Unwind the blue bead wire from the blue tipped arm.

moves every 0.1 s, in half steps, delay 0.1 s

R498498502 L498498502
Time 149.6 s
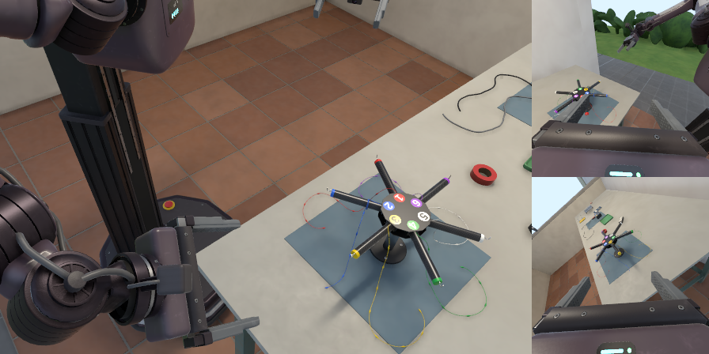C548 R497614312573553543523540411110e393541335 L542593440470536412406503533110e506581554

R498494502 L498494502
R498484502e502486498 L496484503e502486498
R496470503e502470498 L496470503e500470500
R496458503e502460498 L497460505e502460500
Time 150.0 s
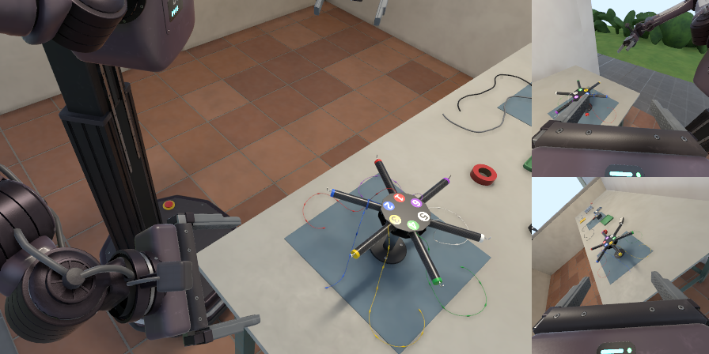C548 R498611311573553543523540411110e393537335 L542589440470536412406503533110e506578554

R496448503e500456500 L499450504e504456497
R498444502e500454500 L498446502e504454497
R498450502e502456500 L498450502e504454497
R498456502e504460497 L498456502e502458498
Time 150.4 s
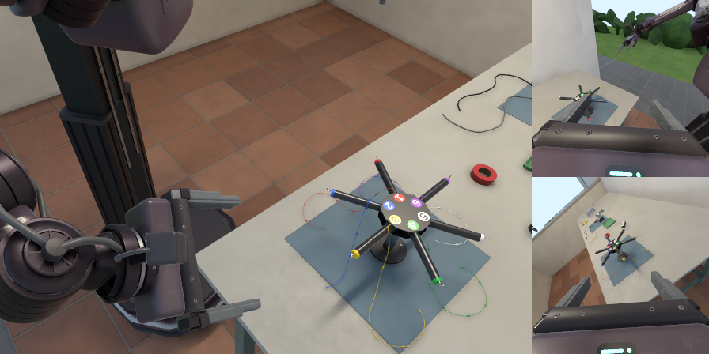C548 R497599311573553543523540411110e392527335 L542577440470536412406503533110e506568554

R498458502e504462497 L498460502e502460498
R498460502e504462497 L496462503e502462498
R498458502e502462498 L496460503e502462498
R499458504e502462498 L498458502e502460498
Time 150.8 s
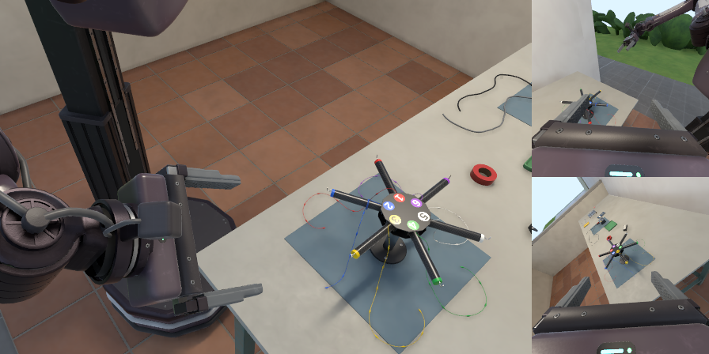C548 R497591311573553543523540411110e392518335 L542570440470536412406503533110e506559554

R499460504e504462497 L498460502e502460498
R498462502e504462497 L496464503e502462498
R498466502e503464495 L497468505e500464500
R496478503e505472493 L499478504e500470500
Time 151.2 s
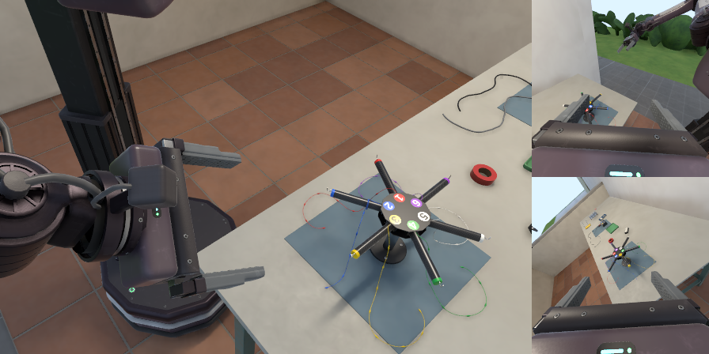C548 R498583312573553543523540411110e393510335 L542562440470536412406503533110e506550554

hold
hold
hold
hold
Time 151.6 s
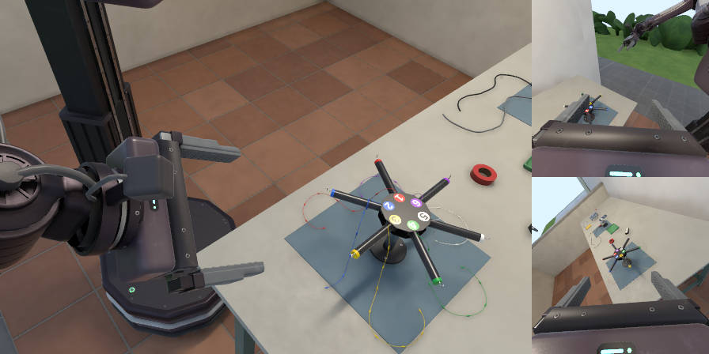C548 R497582311573553543523540411110e393508335 L542561440470536412406503533110e506549554

hold
R505512515496502501496
R514532528494504501488 L496498503
R523550540490506502500
R530564549488508500479
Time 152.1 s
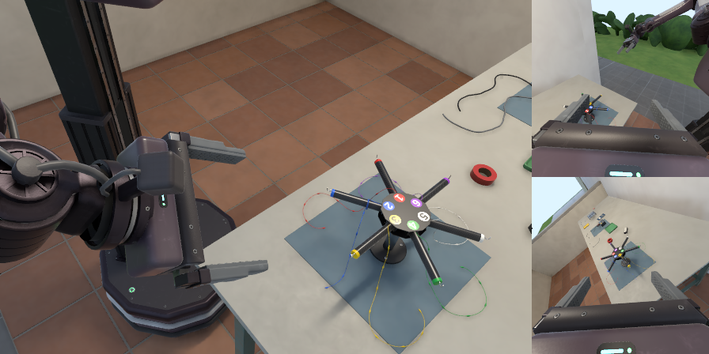C548 R500587315574555539521537409108e394509333 L542561440470536412406503533110e506549554

R534572554486508501500
R534574556486508503491
R532574557486508503500
R532572557484510503491
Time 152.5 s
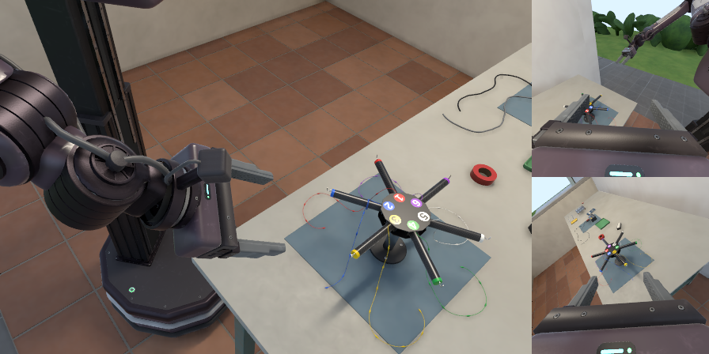C548 R509606328575560528514527405080e400513327 L542561440470536412406503533110e506549554

R532572557484510503500
R532574557486508501491
R534574554486508501500
R534574554486510503492
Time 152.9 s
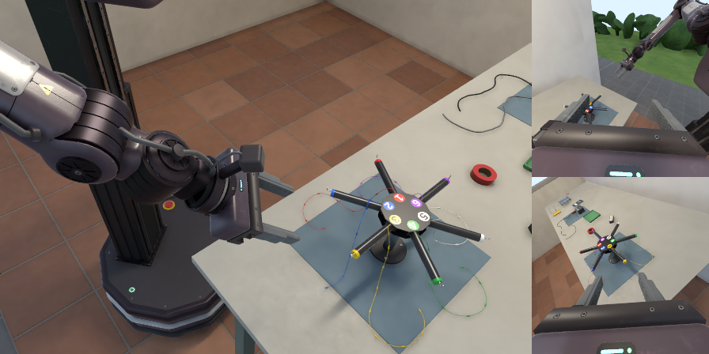C548 R516621339576563518508518402062e411524320 L542561440470536412406503533110e506549554

R534572554484510503500
R533576552484508503496
R539578541488508500500
R542580528490508500500
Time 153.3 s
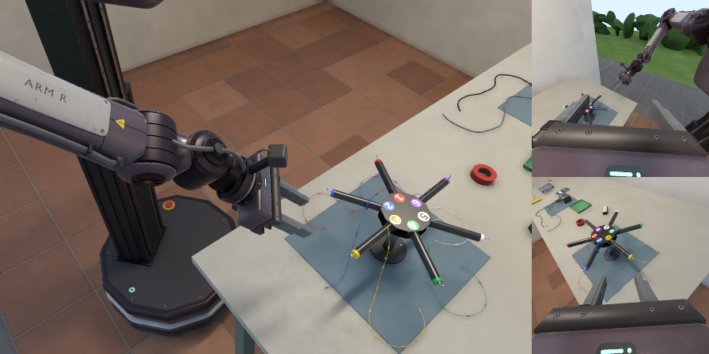C548 R524638350575566506501507400050e426542315 L542561440470536412406503533110e506549554

R544578515490506502500
R542572506492504502500e560566512
R533554499e549546512
R522534500496502501500
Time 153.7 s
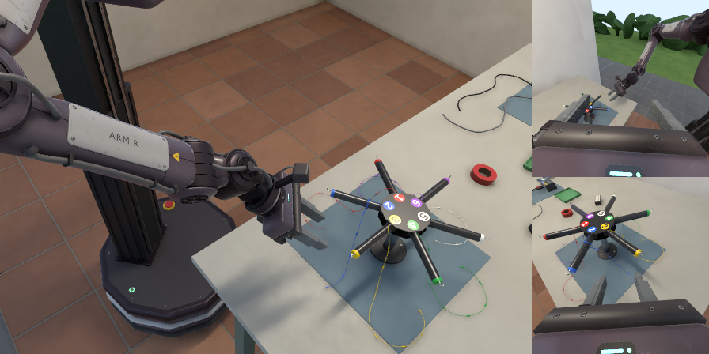C548 R534655353575567499497501400050e439557318 L542561440470536412406503533110e506549554

R510516500
hold
hold
hold
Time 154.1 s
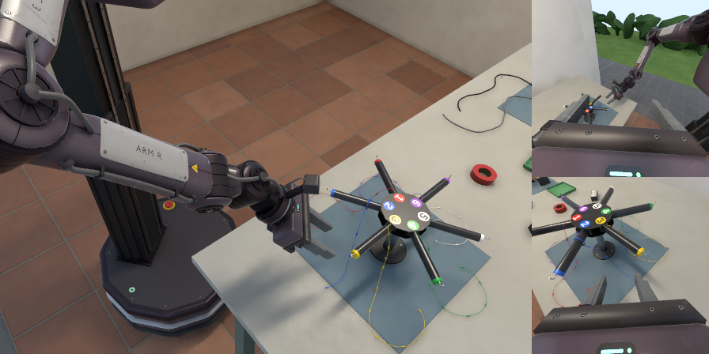C548 R536658352574567497497500400050e441559318 L542561440470536412406503533110e506549554

hold
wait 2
R496496501
hold
hold
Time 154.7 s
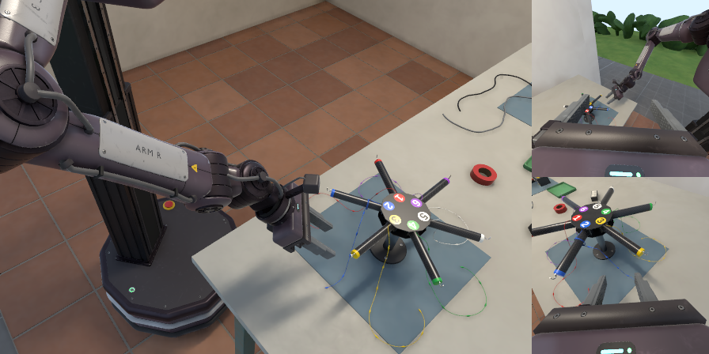C548 R536658352574567497497500400050e441558318 L542561440470536412406503533110e506549554

hold
R511518502
R525540503
R537556503
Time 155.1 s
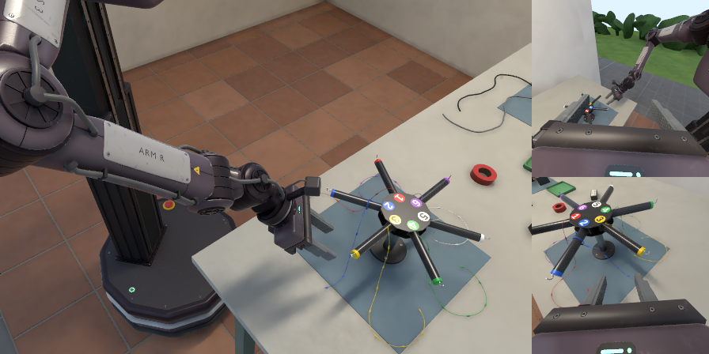C548 R539662352574567497497500400050e444562320 L542561440470536412406503533110e506549554

R543562501
R541552502
R535536501
R531524500
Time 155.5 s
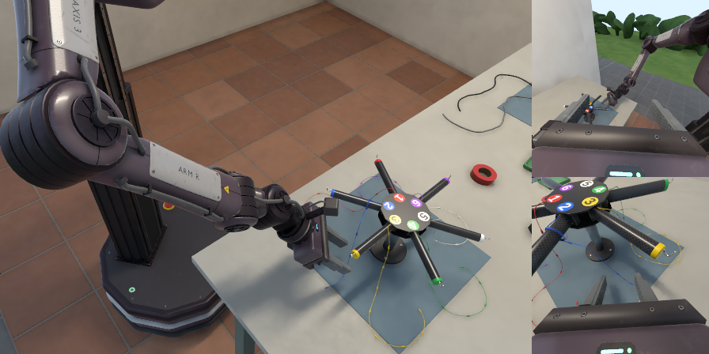C548 R549674352574567497497500400050e452572325 L543561440470536412406503533110e506549554

R527516501
R514508499
hold
R498498500
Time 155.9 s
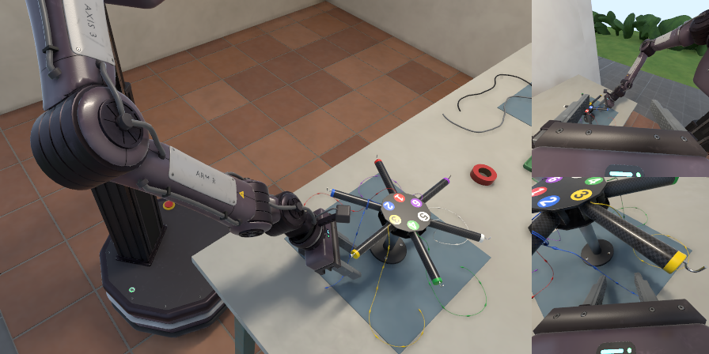C548 R552677352574567497497500400050e455574328 L542561440470536412406503533110e506549555

hold
R498498500500500500460
R498498500500500500460
R498498500500500500460
hold
R498498502500500498466
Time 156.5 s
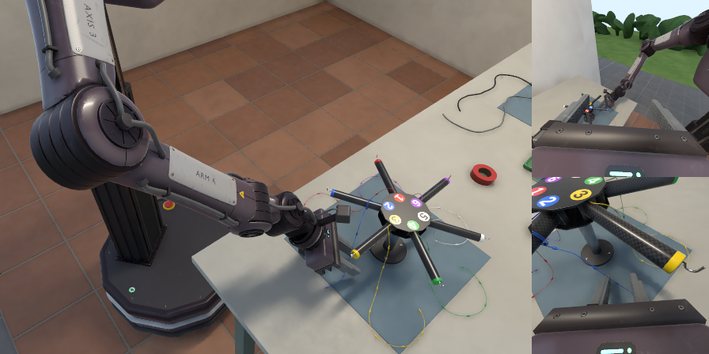C548 R552677352574567497497500400020e455574328 L542561440470536412406503533110e506549554

hold
hold
hold
hold
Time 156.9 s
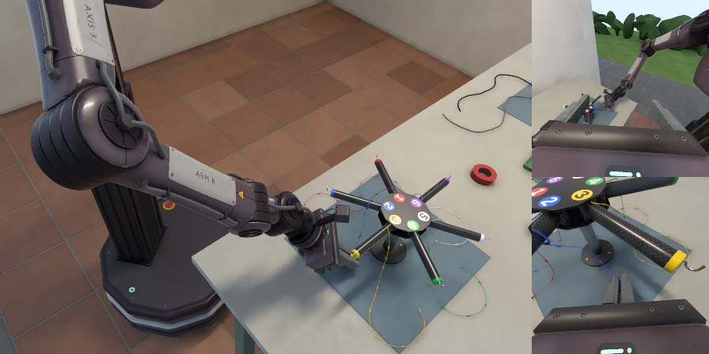C548 R552676352575567497497500400000e455574328 L542561440470536412406503533110e506549554

hold
R496498503
R480496514
R463496528
R445494542
